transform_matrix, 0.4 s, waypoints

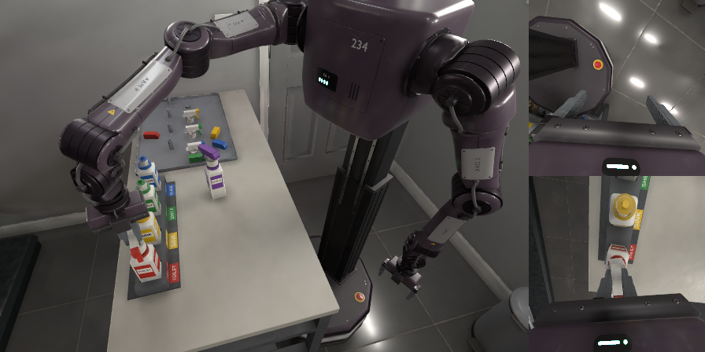R 642 -133 1049, 0 0 -100, -98 21 0, 16. L -58 281 568, -1 0 -100, 0 100 0, 110. Base. Camera 646 371 1625, -45 -56 -69, -78 63 0
right matrix: -0.212 -0.977 0.003 0.642 -0.977 0.212 0.000 -0.133 0.000 -0.003 -1.000 1.049; gripper: 0.016
left matrix: -1.000 0.000 -0.013 -0.058 0.001 1.000 -0.004 0.281 0.013 -0.004 -1.000 0.568; gripper: 0.110
base: 0.000 0.000 0.000

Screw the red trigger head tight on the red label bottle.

right matrix: -0.887 -0.462 0.003 0.641 -0.462 0.887 0.005 -0.133 -0.005 0.003 -1.000 1.048; gripper: 0.000
left matrix: -1.000 0.000 -0.013 -0.059 0.001 1.000 -0.004 0.281 0.013 -0.004 -1.000 0.568
